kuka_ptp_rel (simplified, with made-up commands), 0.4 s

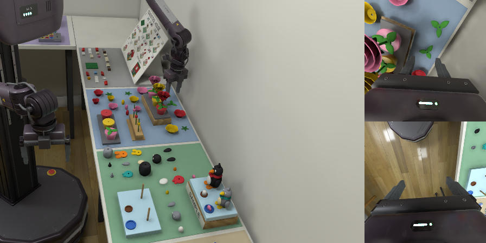R joints -10 1 -1 117 5 -107 42, 390 -224 174, 0 0 -100, 71 71 0, 110. L joints 73 68 -116 68 -48 9 72, 409 538 78, -1 -1 -100, 38 92 -1, 53. Torso joints 877. Base. Camera 1048 -773 975, -32 74 -59, 85 49 16

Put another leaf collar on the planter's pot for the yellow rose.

L: PTP_REL {A1 -5.38, A2 -4.33, A3 0.18, A4 -5.76, A5 4.45, A6 2.07, A7 0.26}
